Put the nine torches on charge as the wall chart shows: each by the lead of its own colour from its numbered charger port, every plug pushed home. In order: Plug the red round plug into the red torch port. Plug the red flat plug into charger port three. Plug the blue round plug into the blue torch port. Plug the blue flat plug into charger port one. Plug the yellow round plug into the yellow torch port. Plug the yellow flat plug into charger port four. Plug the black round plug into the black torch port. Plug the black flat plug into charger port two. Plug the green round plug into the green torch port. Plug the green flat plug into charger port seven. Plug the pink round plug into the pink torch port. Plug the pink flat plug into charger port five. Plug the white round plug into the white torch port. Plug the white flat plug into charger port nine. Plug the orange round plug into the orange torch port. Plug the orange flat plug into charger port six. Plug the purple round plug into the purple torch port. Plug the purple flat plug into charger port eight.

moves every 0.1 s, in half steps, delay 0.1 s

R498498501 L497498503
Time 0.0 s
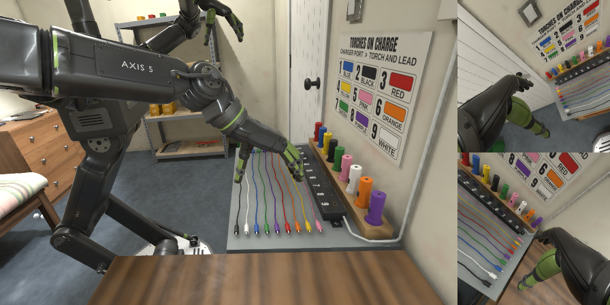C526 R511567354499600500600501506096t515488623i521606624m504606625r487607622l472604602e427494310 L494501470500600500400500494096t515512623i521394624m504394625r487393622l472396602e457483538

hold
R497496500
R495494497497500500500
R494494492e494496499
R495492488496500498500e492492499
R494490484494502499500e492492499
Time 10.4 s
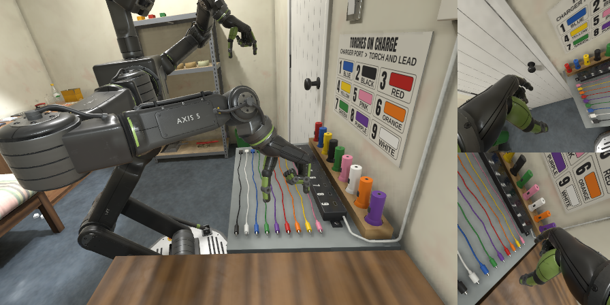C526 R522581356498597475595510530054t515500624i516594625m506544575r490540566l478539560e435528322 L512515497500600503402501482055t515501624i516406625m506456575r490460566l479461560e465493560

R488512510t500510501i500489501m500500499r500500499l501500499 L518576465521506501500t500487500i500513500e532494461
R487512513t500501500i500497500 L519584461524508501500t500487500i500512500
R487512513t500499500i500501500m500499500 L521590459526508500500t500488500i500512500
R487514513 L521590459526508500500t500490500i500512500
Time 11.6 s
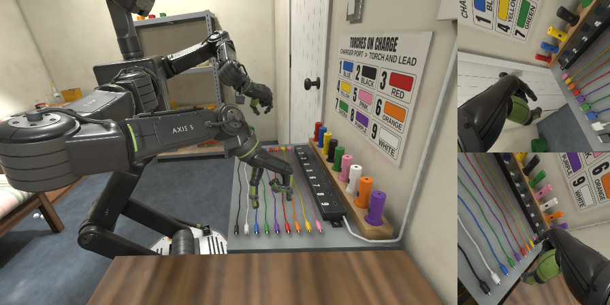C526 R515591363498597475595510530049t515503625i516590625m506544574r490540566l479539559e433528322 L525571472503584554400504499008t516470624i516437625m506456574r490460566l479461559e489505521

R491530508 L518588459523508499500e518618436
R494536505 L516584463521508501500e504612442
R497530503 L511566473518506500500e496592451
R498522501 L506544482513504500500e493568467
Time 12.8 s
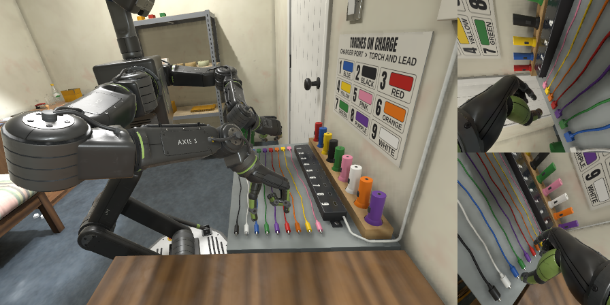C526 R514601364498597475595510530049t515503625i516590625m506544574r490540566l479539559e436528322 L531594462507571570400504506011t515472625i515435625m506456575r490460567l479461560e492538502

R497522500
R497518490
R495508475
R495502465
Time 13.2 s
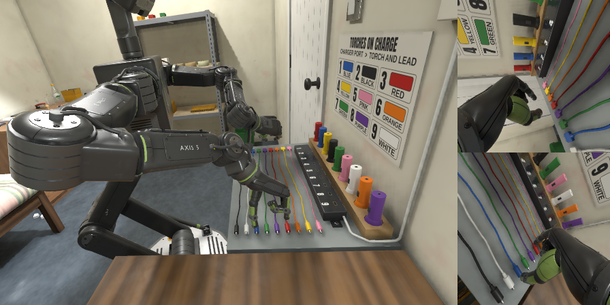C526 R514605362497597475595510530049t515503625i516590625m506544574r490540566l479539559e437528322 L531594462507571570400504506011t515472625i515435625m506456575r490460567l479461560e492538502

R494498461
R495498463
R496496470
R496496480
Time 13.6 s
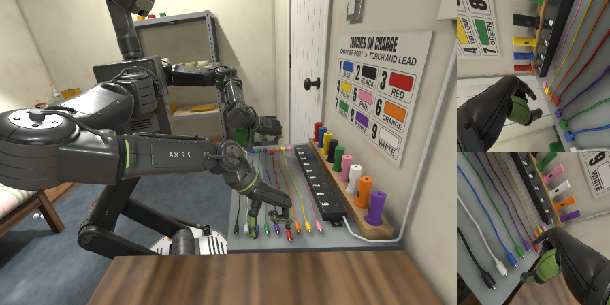C526 R513606354498597475595510530049t515503625i516590625m506544574r490540566l479539559e432527322 L531594462507571570400504506011t515472625i515435625m506456575r490460567l479461560e492538502

hold
hold
hold
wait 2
R500500503
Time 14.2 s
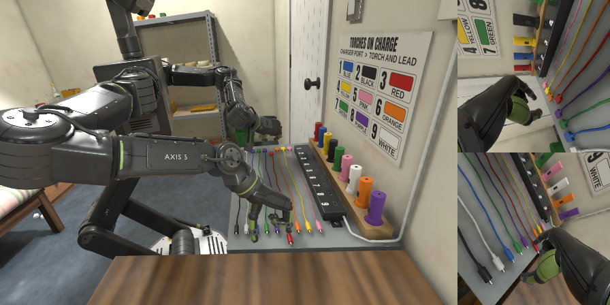C526 R513605352498597475595510530049t515503625i516590625m506544574r490540566l479539559e430526322 L531594462507571570400504506011t515472625i515435625m506456575r490460567l479461560e492538502

hold
hold
Ri499500500
hold
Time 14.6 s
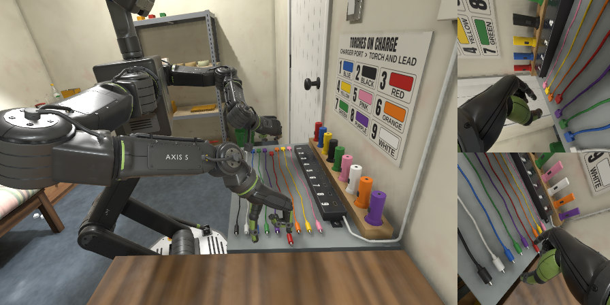C526 R513606352498597475595510530049t515503625i516590625m506544574r490540566l479539559e430526322 L531594462507571570400504506011t515472625i515435625m506456575r490460567l479461560e492538502

R498494501t501504496i500491488 L498500501
R500488503t501509489i501488482 L498502501e497514497
R500484503499502498500t500512483i501490484e494506499 L497504500e496520498
R503482503499504498500t500510486i501491493e496508501 L497506500e496520498
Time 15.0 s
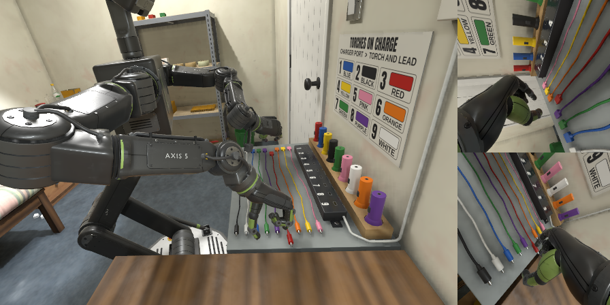C526 R513604352498597475595510530036t516511618i516579611m506544574r490540566l479539559e430526322 L531594461507571570400504506011t515472625i515435625m506456575r490460567l479461560e492539502

R505488503499508498500t500510492i501490499 L499508498e496518495
R508498501500512497500t501509497i502489500 L499508498e496518495
R512506498501514494500t501510499i501495500 L499508498e495522497
R513506497501514494500t500502500i500498499r500500499 L497508500e495520497
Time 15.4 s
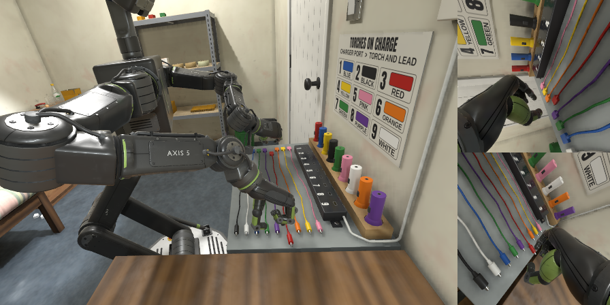C526 R515603352498597475597508523018t517523607i518567608m506544574r490540566l479539559e430527322 L531596461507571570400504506011t515472625i515435625m506456575r490460567l479461560e491543502

R512506498499514496500t500504498i501493497m500500498r500500498l500500499 L497508500e495518497
R512506498499514496500t501500500i500498500m500499500r500500499l500500501 L499508498e495518494
R512506498499514496500t501503500r500500501l500500501 L499508498e493522495
R512506498499514496500t500503500i500498500m500500501r500500501l500500501 L499508498e493518495
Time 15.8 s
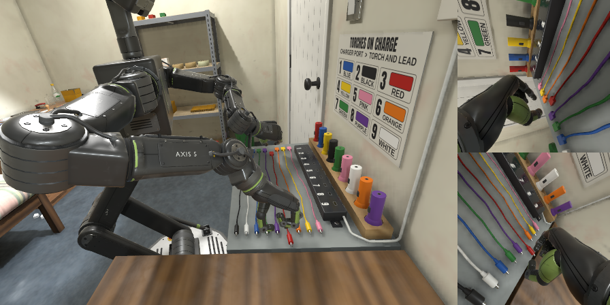C526 R518605351498597475599505512011t517527606i518563607m506543574r490540565l479539559e434528322 L531599460507571570400504506011t515472625i515435625m506456575r490460567l479461560e490547502

R512506498499514496500t500510497i501491496m500500497r500500498l500500497 L497508500e495516494
R512506498498514494500t500501500i500501500m500501500r500501500l501500500 L497508500e495518494
R512508498501514494500t500498501r500500501 L497508500e493520495
R512506498501514494500l500500501 L500506500e493516495
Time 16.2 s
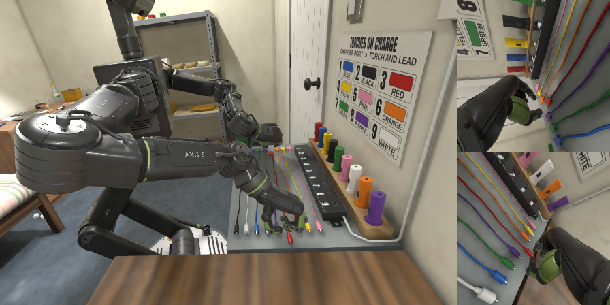C526 R521607351499597474600502502005t518532605i518561606m506543573r490540565l479539559e438529322 L531601460507571570400504506011t515472625i515435625m506456575r490460567l479461560e489551502

R509504498499512496500m500500501 L499506498e492518494
R506504501499510498500 L497506500e493516495
R503502500499506498500 Le496510495
hold
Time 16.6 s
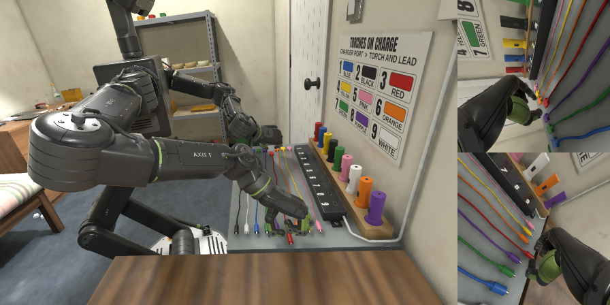C526 R523609350499597474600500493010t517529606i518565607m506544574r490540566l478539559e443529323 L531602459507571570400504506011t515472625i515435625m506456575r490460567l479461560e487555501

L498498501
hold
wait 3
L497494503
hold
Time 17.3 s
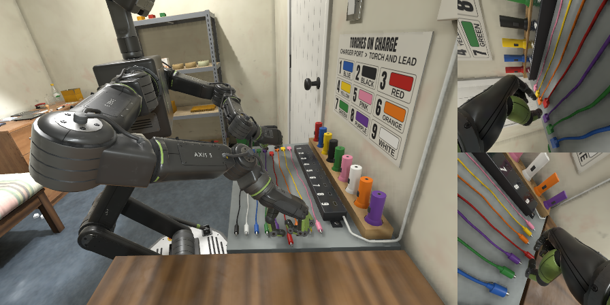C526 R523609350499597474600499493010t517529606i518565607m506544574r490540566l478539559e443529323 L531602459508571570400504506011t515472625i515435625m506456575r490460567l479461560e487555501

L497496503
hold
hold
R500500503 L498506501
R498506504502498499500 L498514501e492520494
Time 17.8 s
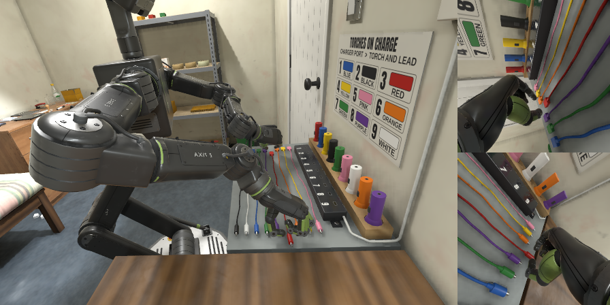C526 R523609350499597474600499493010t517529606i518565607m506544574r490540566l478539559e443529323 L531602460508571570400504506011t515472625i515435625m506456575r490460567l479461560e487555502

R498512504502496499500 L497522503e486532493
R497516503 L497526503e482536494
R497514503500498500500 L498522501e484530493
R498512501 L498514501e489520493
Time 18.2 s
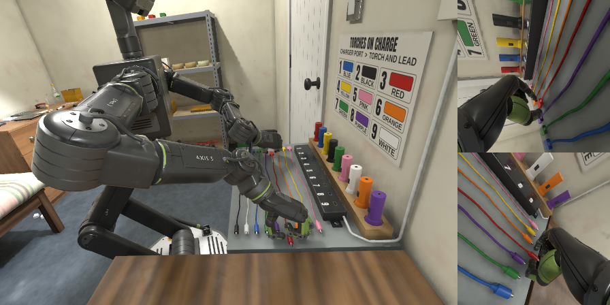C526 R523612351500597475600499495010t517529606i518565607m506544574r490540566l478539559e444529323 L531607460507571570400504506011t515472625i515435625m506456575r490460567l479461560e484561501

R498506501 L497506500e495510494
L497504503
Ri499501501 Lt503500500
hold
Rt500504501i500496502 Lt503495500i500505500
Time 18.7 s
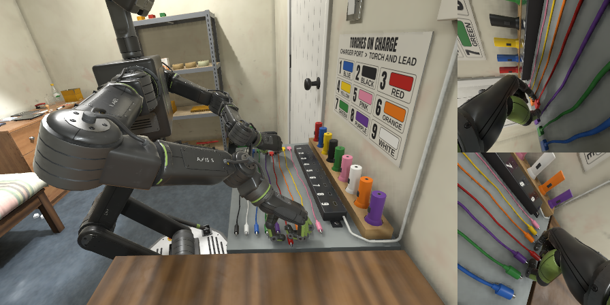C526 R523613350500597475600499495010t517529606i518564607m506544574r490540566l478539559e445529323 L531608459507571570400504506011t513471624i515435625m506456575r490460567l479461560e483563501

Ri500496501
Li500505500e495510497
Rt501503500i501495500 Lt503494500i501506500
Li501506500
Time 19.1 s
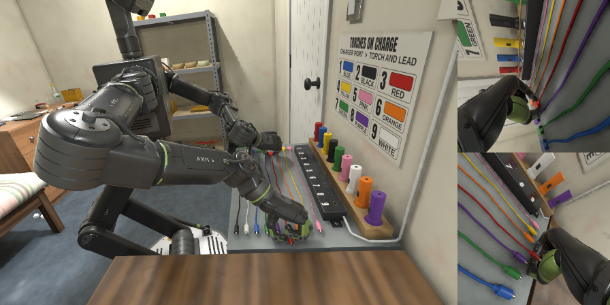C526 R523613350500597475600498495005t517533606i518561607m506544574r490540566l478539559e445529323 L531608459507571570400504506007t512470625i515439626m506456575r490460567l479461560e483564501

Ri501496501 Lt503496499i501503499r500500499
Rt500498500i499500501 Lt503490497i501509497m500500498r500500498l500500499
Rt500500499i500498499m500500499r500500499 Lt503485496i502513496m500500497r500500497l500500497
Rt500503498i500497498m500500497r500500497l501500497 Lt503484496i502514496m500500497r500500497
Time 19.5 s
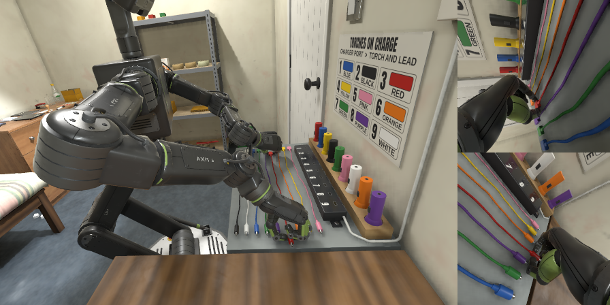C526 R523613350500597475600498495002t517534606i518558607m506544574r490540566l478539559e445529323 L531608459507571570400504506005t513469625i516441626m506456574r490460565l479461559e482564501

Rt501505498i501496498 Lt503484496m500500497r500500497l501500497
Rt501504498m500500497r500500497 Lm500500497r500500497
R497500503t501504499i501495499m500500497r500500497l501500498 L498500504501500502500m500500497r500500497l501500498
R497498503m500500497r500500497l501501498 L498498504m500500497r500500497l500500498e496508498
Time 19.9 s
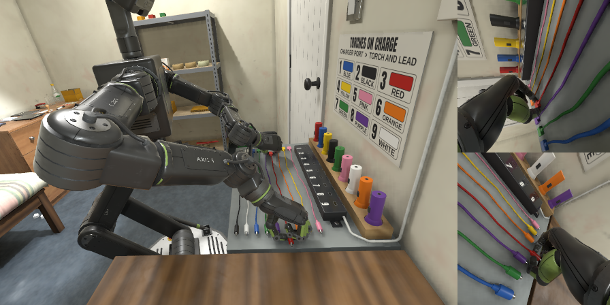C526 R523613350500597475600498495001t518535605i519558606m506544571r490540563l479539556e445529323 L531608459508570571400505506004t513468625i516442626m506456570r490460562l479461556e482564501

R497488503t500504499m500500497r500500497l500500498 L500490503500500500500e496506498
R497478503t500505498i500494498m500500497r500500497l500500498 L498478501i502514495m500500497r500499497l500500498
R499466506i500495498m500500497l500500498 L499464498
R498460507t500503499i500497499m500500497r500501498l500501498 L496460495m500500497l500499498
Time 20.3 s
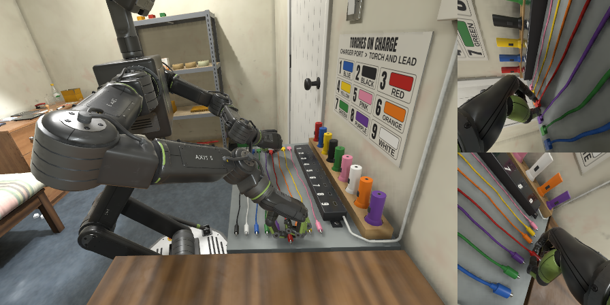C526 R523610351500597475600499495000t517535606i518557607m506544567r490540559l479539554e444529323 L531606459507570571400504506004t513468625i516441626m506456567r490460558l479460553e482565501

R499462508t500502500m500501498l500501499 L498464494
R498470507m500501500r499502500l500501500 L498470494m500500497r499499499
R499482506m500500501l500500501
Rm500500502 Lm500499498r500499499l500499499
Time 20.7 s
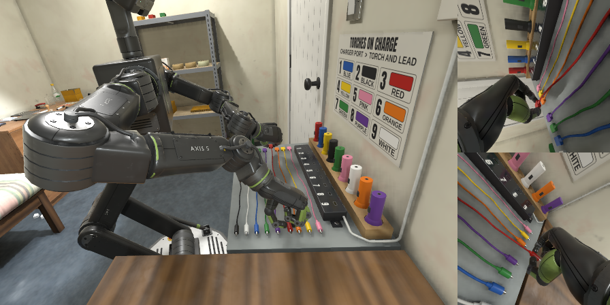C526 R523604352500597475600499495001t517534607i518557608m506545565r490541558l479541553e441528322 L531599458508570571400504506004t513468625i516442626m506456564r490459557l479460552e484562500

R498498501 L497498503
hold
R497496503t501503498i501497498 L497496503t503483495i503516494r500498499
R497486505503502497500t501504498i501496498m500500499 L496486498t503480494i503519493e509482495
R496474511508506494500t501505498r500501499l500501499 L491474495t503479493e526444497
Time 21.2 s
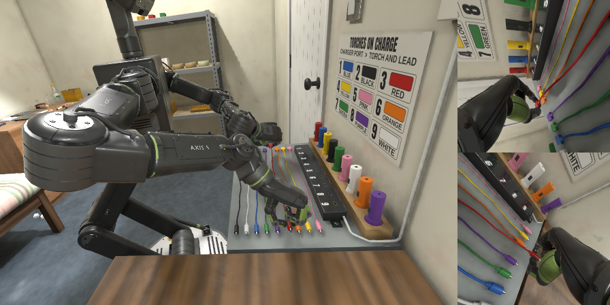C526 R523603352500597475600499495001t517535606i519557608m506544566r490542559l478540553e441528322 L530598458507570571400504506005t513468625i516442626m506455562r490457556l478459551e484562500

R499462524512510490500m500500498 L489464499496498498500i504519492e534418501
R503456539517512486500t500504498r500501498 L489458509492494496500e529420510
R514462558522514482500 L496466527488490495500e517448527
R527470574525516480500 L503478542482488494500e509478542
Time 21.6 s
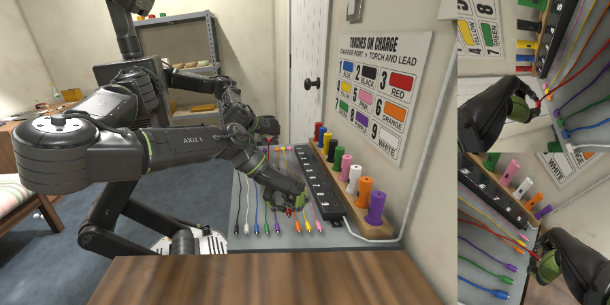C526 R524596358507599485599491487001t518535606i519557608m506544564r490543557l478541552e438529322 L529591459507573568400507504004t512467625i519442626m506455562r490457556l478459551e489548501

R533478581525518480500 L508486551479486494500t507482495i499516494e502496553
R534480583525518480500 L509490552481484492500t508487497i498511496
R533480581525518480500 L509490552480484491500t508489497i498509497
R530482581526518478500 L506488552480486491500m500500501
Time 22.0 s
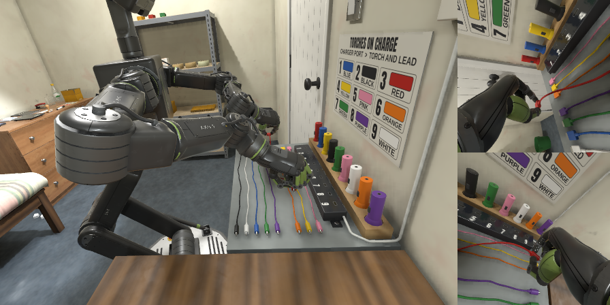C526 R532591376521598501594480472001t517535606i519557608m506544564r490543557l478541552e451528324 L531589468505581558401511492005t514468625i516442626m506455562r490457556l478459551e490545513

R532482583526518478500 L506486552480486491500t502488497r499500501
R532480583526518478500 L506488552480484491500t499488497
R532480583526518478500 L508490553481484492500
R533482584526518478500 L508490553481484492500t499487496i502512496e485500554
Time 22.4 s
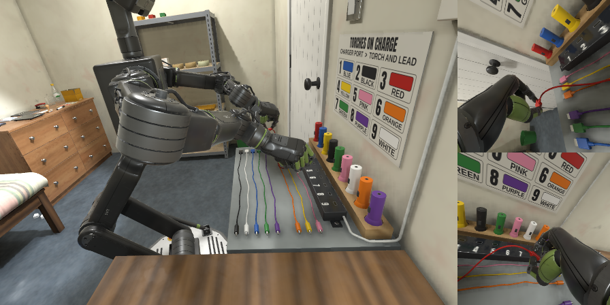C526 R540588394537592515585473455001t517535606i519557608m506544564r490543557l478541552e469527330 L533587479505589545403515479005t516468625i516441626m506455563r490457556l478459551e488547525

R533482584526518478500 L506488552480486491500r500500499
R532482583525518480500 L506488552480486491500
R532482583525518480500e577516571 L505490553480484491500t500487496i502513496
R530482584526518478500e572516578 L506488552480484491500t500486496
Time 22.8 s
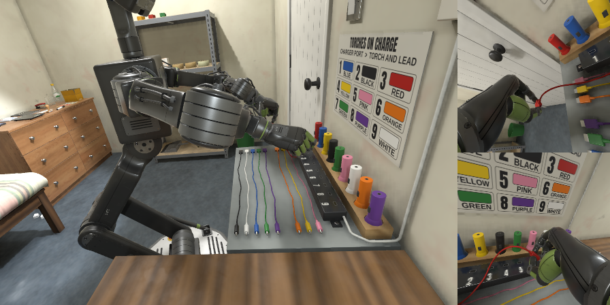C526 R549584412554581525573470439001t517535606i519557608m506544564r490543557l478541552e488529342 L535586489506595531407517466005t515468625i516441626m506455563r490457556l478459551e484548537

R530482584526518478500e563526580 L506488552480486491500m500500499
R531482586526516478500e548552577 L505490553480486491500i502514495
R533484584526516478500e534574576 L505490553480484491500t501486496i503515495
R532484583525518480500i501495497m500500499l501500499e524584583 L506488552480484491500t501485496
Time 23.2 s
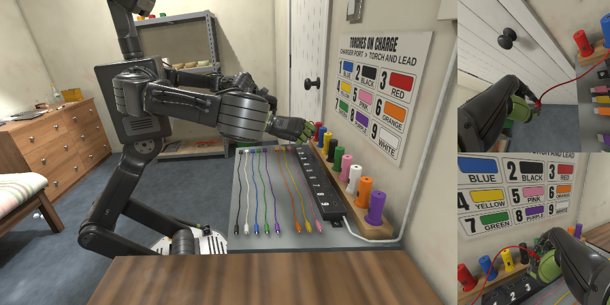C526 R557580430569565532560473425001t517535606i519557608m506544564r490543557l478541552e501536359 L537584500509598517413516453005t515468625i516441626m506455562r490457556l478459551e479549548

R530484584525518480500t501504499e516588588 L506492552481486492500
R533484584526518478500t501505498i501494496e507586593 L506490552480486491500t501484495
R533484584526518478500t501506498i501493497m500501499e497582601 L505490550480486491500i501516494
R533484584526518478500t501507497i501492496r500501499e488578608 L503490551480484491500
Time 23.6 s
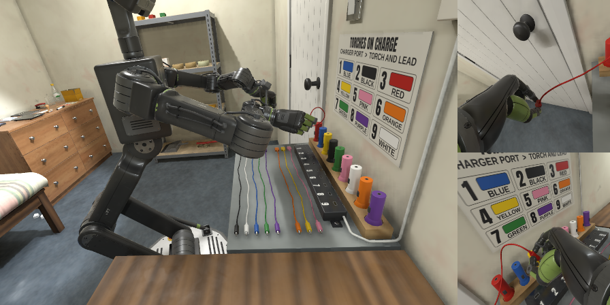C526 R565576448582548532545480413001t518535606i519557607m506544563r490543557l479541551e505554378 L539582510514599503420513442005t514468625i517441626m506455562r490457556l478459551e472550557

R532486580523516478500t501508496e481568609 L505490550481484490500t502483495i502516494
R535492575523516478500t501509496i502491494e474558610 L506490552480486491500
R542500561522514479500e471544604 L505490550480486491500i503517494
R547512547519512482500e477522589 L505490550480486491500t502482494
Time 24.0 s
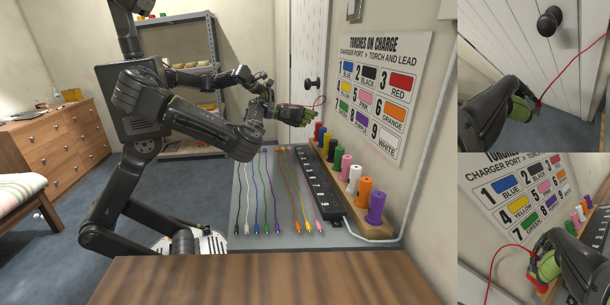C526 R574574464592530527531491405001t518535606i519556608m506545563r490543556l479541551e502569401 L541580521521597490427508432005t514468625i516442626m507455562r490457556l478459551e464551565

R538518531515510487500 L505492547481486492500
R527518517511506491500 L506490545482486491500i503518493
R514514507 L504492533486488493500t502481494
R504508499t501507497i501492495 L502494522491492495500
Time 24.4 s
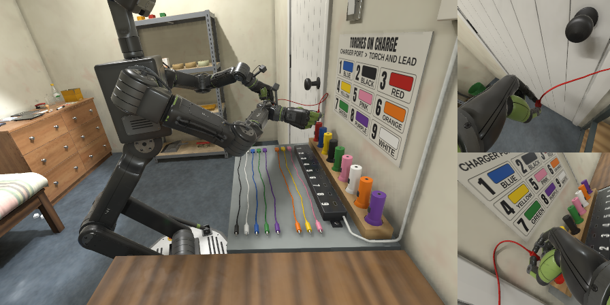C526 R582578470595519523524498403001t518535606i519557608m506545563r490543556l479541551e498571416 L543579531528593478435502424004t514467625i516442626m507455562r490457556l478459551e456551571

Rt500504499i500495497l500501500 L501496507
Rt500503499 L498496501i503519493
R499498498 Lt502487495i502511495
Rm500500501r500499500l500499500 L499498498t503488495
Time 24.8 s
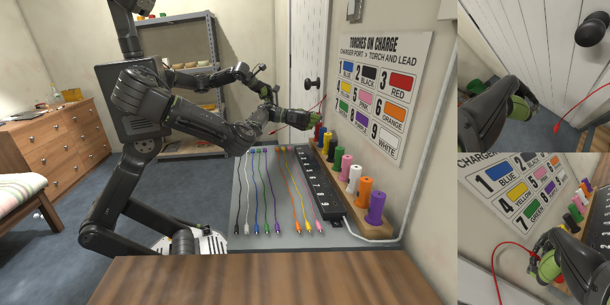C526 R582579470595519524524498403001t517535606i519557608m506545563r490543556l478542551e498572416 L543578533530592476437501422000t514459623i517450624m506455562r490457556l478459551e454551572

Lt501500501i499499502m500502512r500503510l501502509
Rt501505498i501496498 Lt501500502
R497496497 L498498494t501499501i500500501
R498496494 Li500502499l500500502
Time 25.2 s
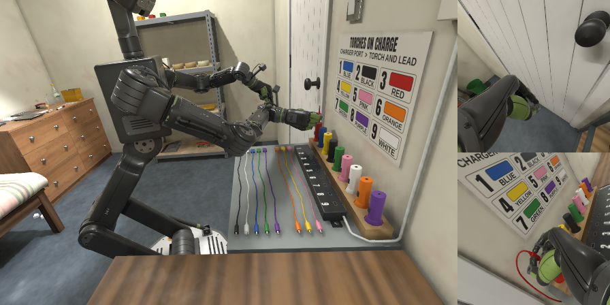C526 R582579470595519524524498403001t517535606i519557608m506545563r490542556l478541551e498572416 L543578533530592476437501422000t514461625i516448626m507457573r490460565l479461559e454551572

L498498494t502491497i502509497m500499499r500500499l500500499
Lt502488496i502512496m500500497r500500497l500500497
Lt501495499i501505499m500500497l501500497
Lt501496499m500500497r500500497
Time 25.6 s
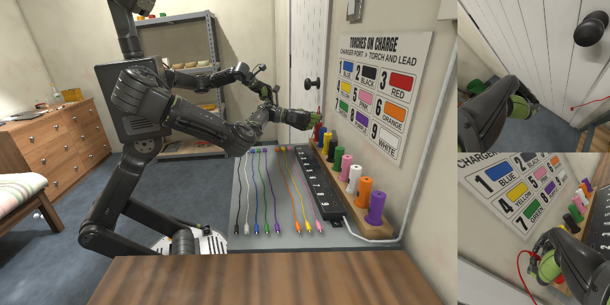C526 R582579470595519524524498403001t517535606i519557608m506545563r490542556l478541551e498572416 L543578532530592476437501422000t514459624i517450625m507457572r490460564l478461558e454552572

Lt501496499i500503499m500500497r500499497l500499498
Lt501497499i500500499m500500499r500499499l500499499
Lm500500501r500500501l500500501
Lm500500503r500500503l500501502
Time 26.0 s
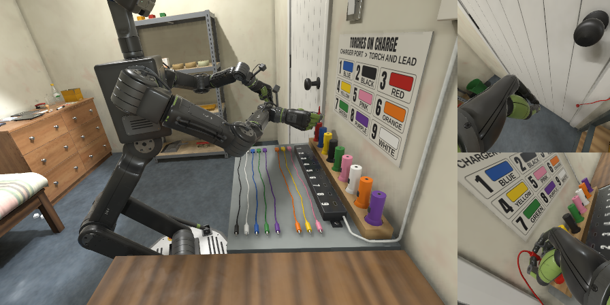C526 R582579470595519524524498403001t517535606i519557608m506545563r490542556l478541551e498572416 L543578532530592476437501422000t514461625i517450625m507457569r490459561l479460556e454552572

Lt501497499i500498500m500500503r500500503l500501502
Ll500500502
Lt501496499m500500502
Li500499500r500500501
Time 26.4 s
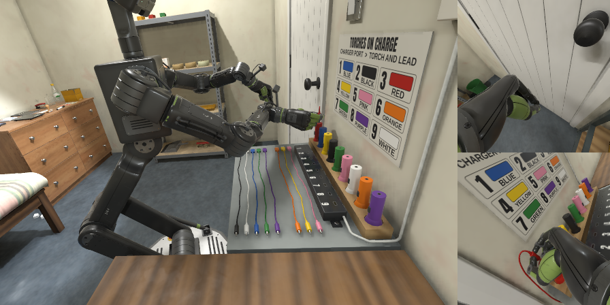C526 R582579470595519524524498403001t517535606i519557608m506545563r490542556l478541551e498572416 L543578532530592476437501422000t514462625i517451625m507457572r490459565l478461558e454552572

hold
hold
Li500498500
hold
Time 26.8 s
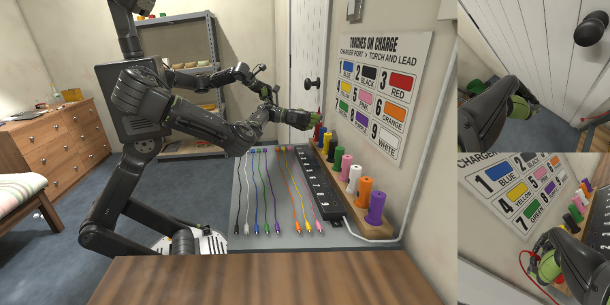C526 R582579470595519524524498403001t517535606i519557608m506545563r490542556l478541551e498572416 L543578532530592476437501422000t514462625i517451625m506457574r490460565l478460559e454552572

hold
Lt501497499
hold
hold
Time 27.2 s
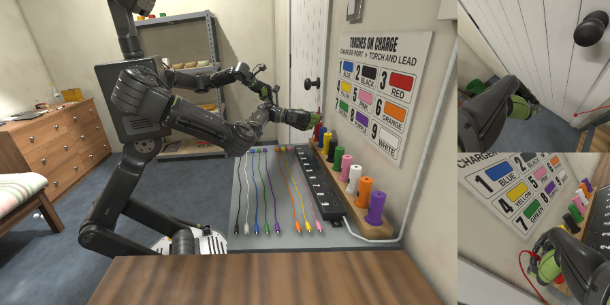C526 R582579470595519524524498403001t517535606i519557608m506545563r490542556l478541551e498572416 L543578532530592476437501422000t514462625i518451625m506457574r490460565l478460559e454552572

Lt501496499
Li500499500
Lm500500499
hold
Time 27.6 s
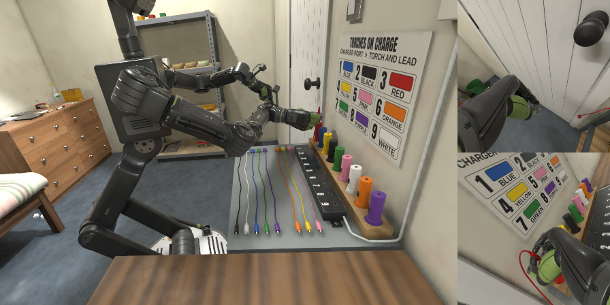C526 R582579470595519524524498403001t517535606i519557608m506545563r490542556l478541551e498572416 L543578532530592476437501422000t514462625i518451625m506457574r490460565l478460559e454552572

hold
Li500498500
hold
hold
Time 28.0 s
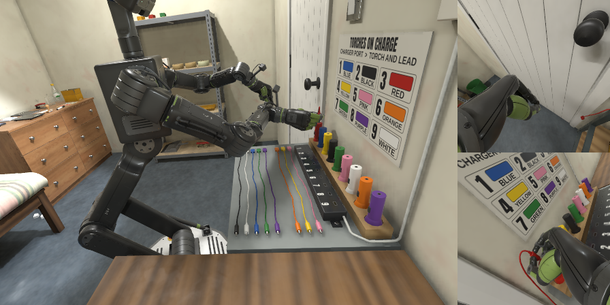C526 R582579470595519524524498403001t517535606i519557608m506545563r490542556l478541551e498572416 L543578532530592476437501422000t514462625i518451625m507457573r490460565l478460559e454552572

hold
hold
hold
hold
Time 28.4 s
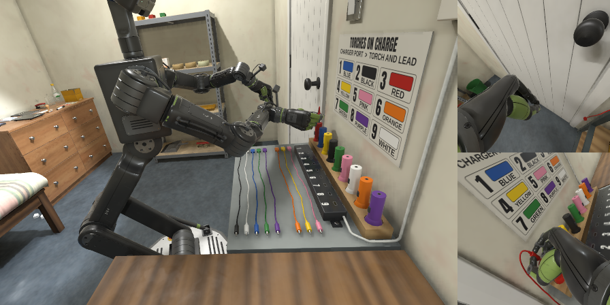C526 R582579470595519524524498403001t517535606i519557608m506545563r490542556l478541551e498572416 L543578532530592476437501422000t514462625i518451625m507457573r490460565l478460559e454552572

hold
Lt501497499
hold
hold
